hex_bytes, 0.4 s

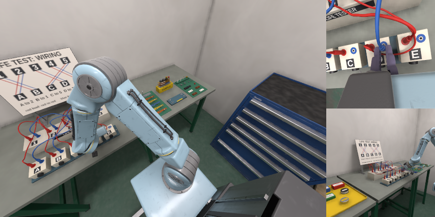R -407 568 310, -43 70 58, 81 1 59, 11. Base. Camera 1497, 0 74 67, 100 0 0

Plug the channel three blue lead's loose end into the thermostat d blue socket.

85D809853800800800FFF800800800
